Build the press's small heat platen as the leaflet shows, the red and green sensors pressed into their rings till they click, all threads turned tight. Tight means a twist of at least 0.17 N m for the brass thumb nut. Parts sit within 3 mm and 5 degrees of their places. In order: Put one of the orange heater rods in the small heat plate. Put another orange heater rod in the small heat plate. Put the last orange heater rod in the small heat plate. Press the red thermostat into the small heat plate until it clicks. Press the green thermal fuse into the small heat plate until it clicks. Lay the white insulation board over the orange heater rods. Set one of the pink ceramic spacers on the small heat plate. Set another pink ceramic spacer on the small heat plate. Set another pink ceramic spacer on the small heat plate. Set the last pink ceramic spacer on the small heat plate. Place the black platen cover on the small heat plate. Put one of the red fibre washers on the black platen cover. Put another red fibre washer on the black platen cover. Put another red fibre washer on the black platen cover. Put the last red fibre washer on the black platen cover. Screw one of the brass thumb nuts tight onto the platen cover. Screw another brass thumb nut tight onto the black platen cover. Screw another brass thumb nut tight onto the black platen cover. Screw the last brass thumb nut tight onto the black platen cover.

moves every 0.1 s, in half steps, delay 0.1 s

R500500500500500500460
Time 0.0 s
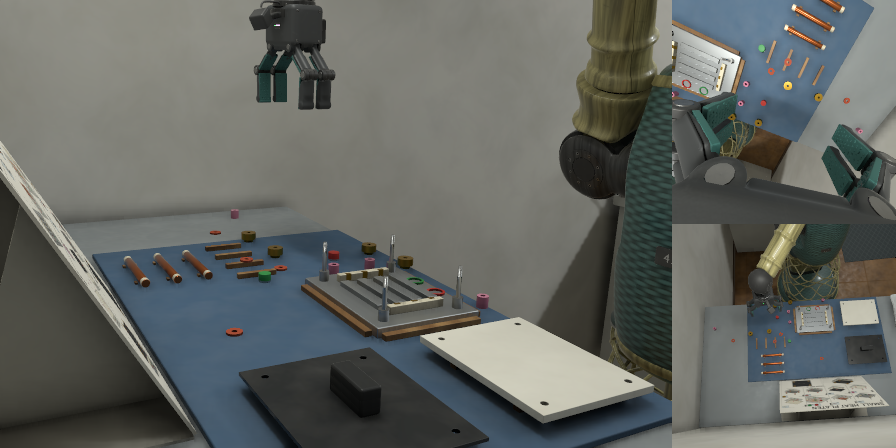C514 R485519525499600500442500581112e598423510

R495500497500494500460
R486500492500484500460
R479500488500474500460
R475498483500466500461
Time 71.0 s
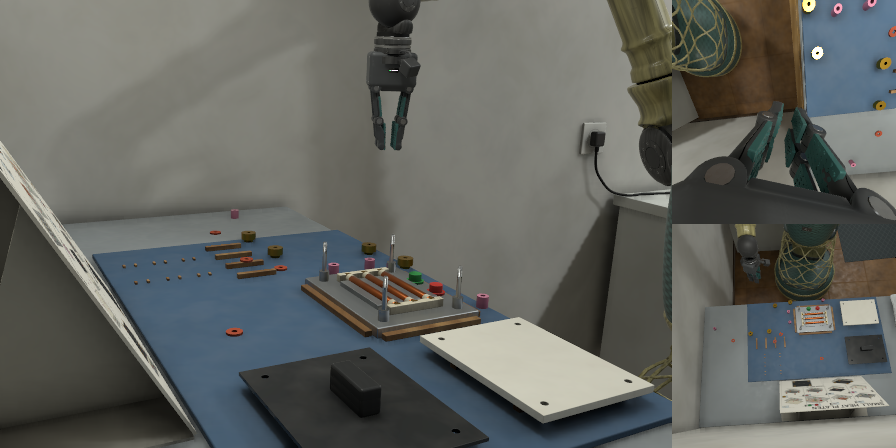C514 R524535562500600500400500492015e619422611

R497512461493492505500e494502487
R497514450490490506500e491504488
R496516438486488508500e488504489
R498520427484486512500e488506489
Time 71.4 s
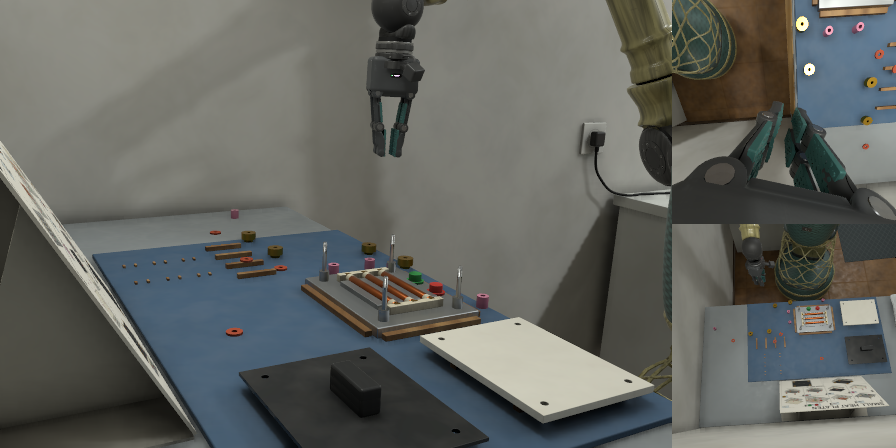C514 R524538553497600494401496486015e617422609

R499520417483486513500e485506487
R501522409480484514500e482508483
R502520400478482515500e480508482
R506520393477482517500e480512482
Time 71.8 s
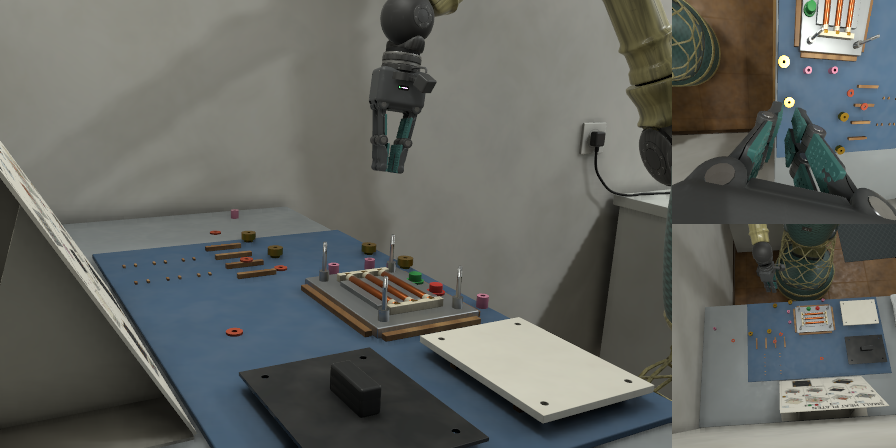C514 R523541538490598483404486477015e614424605

R509518388476482518500e479512481
R514516383475482520500e476514482
R518512379474482522500e475514479
R522510381472484521500e473516478
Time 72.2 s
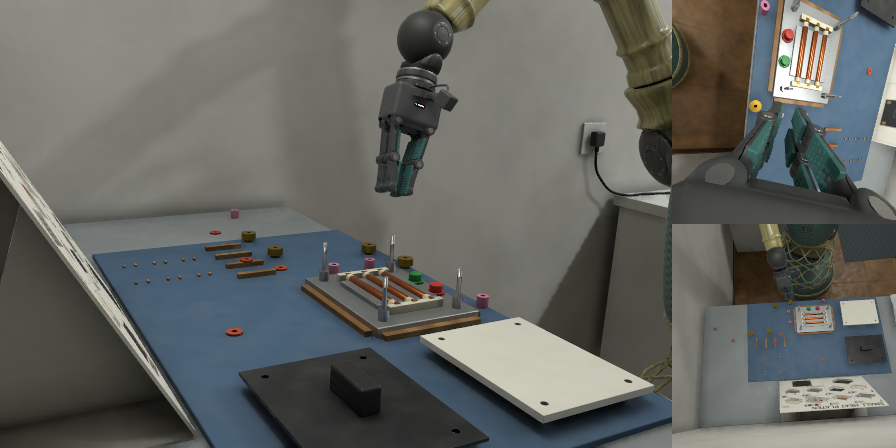C514 R525546511481591463411468467015e610426600

R525506380471486523500e472516480
R530504383473488524500e471518479
R532500387473490526500e470520476
R535496394473492526500
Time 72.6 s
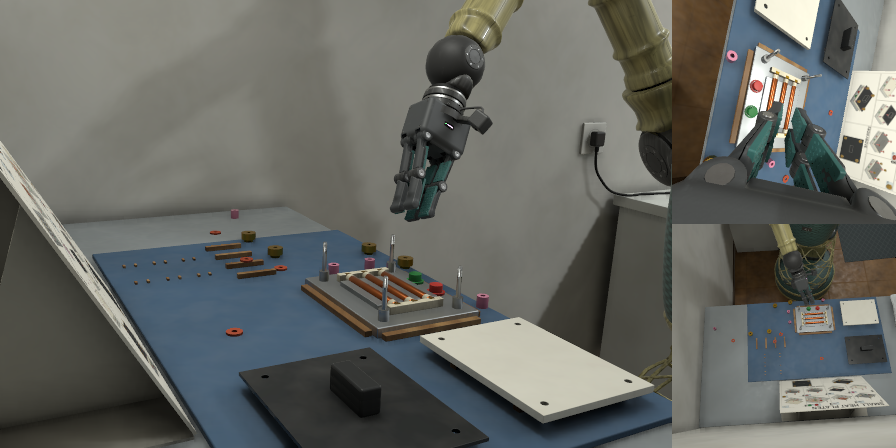C514 R530548485472578444422448467015e604429593

R538494402476494526500e469524478
R540492410478496527500
R542492418478500527500e470526476
R543488428481502526500e467526477
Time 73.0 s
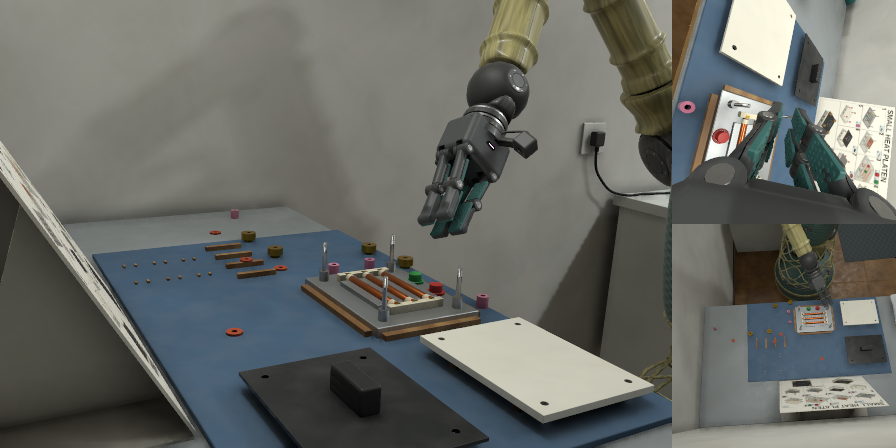C514 R538547464461561431435429474015e599433586

R542488439483506525500e469526478
R543488449486508524500e470528476
R543488458489510524500e473528475
R541488468492510523500e473526475
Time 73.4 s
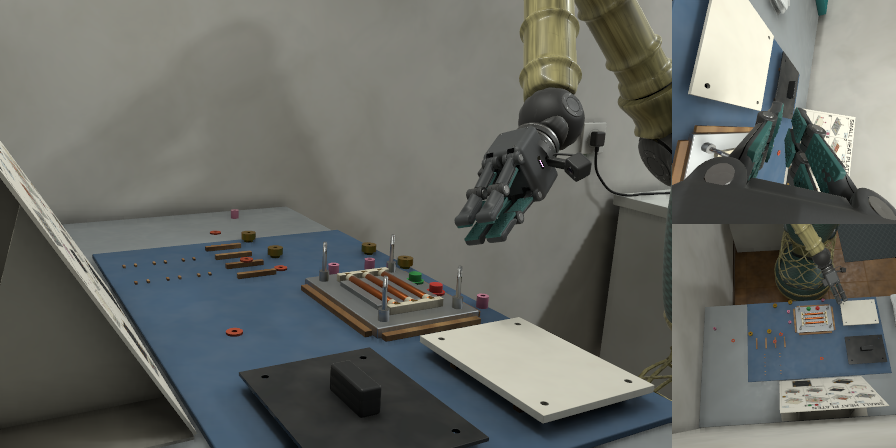C514 R547545450448544427449415486015e594439580

R541490477493512521500e474526476
R539490483496514519500e475526474
R540492491499514518500e479526476
R539492497499514518500e482524476
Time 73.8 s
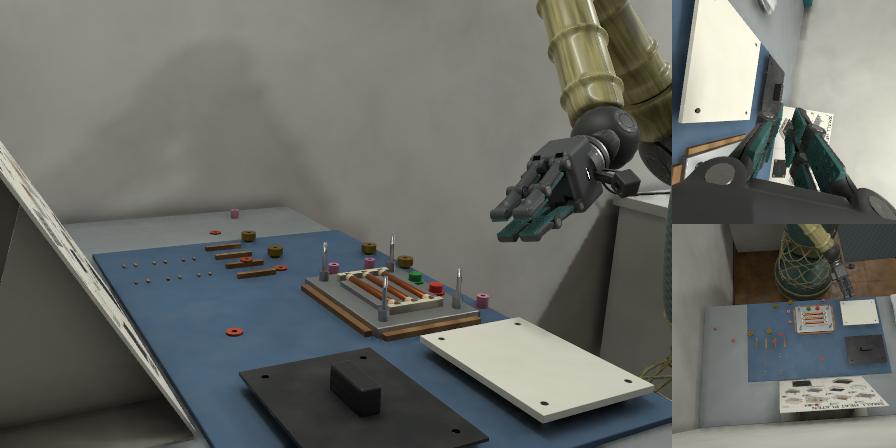C514 R556542445435532431462408494015e589444575

R536492502502514517500e483524477
R534492505504514514500e484522479
R532492509505514512500e486520480
R531494511505514512500e489518480
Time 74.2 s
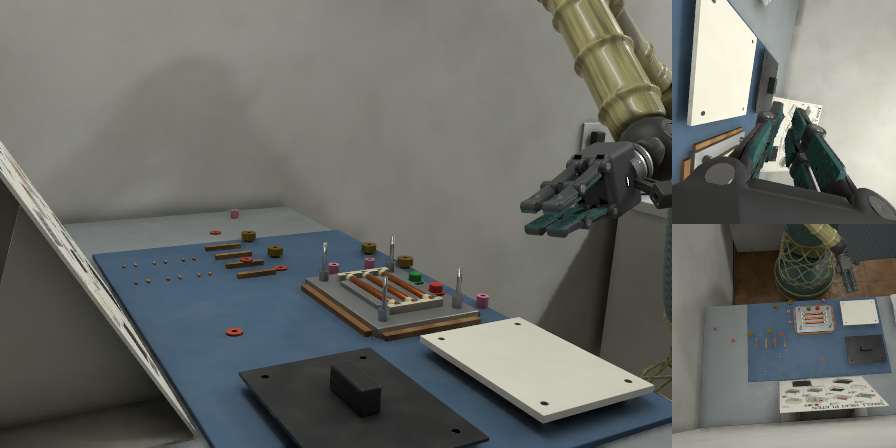C514 R564540446425524438473404496015e586448570

R527494513506512510500e492516482
R525496512507512508500e490514485
R521494512505510507500e492514486
R517496510503508506500e494512487
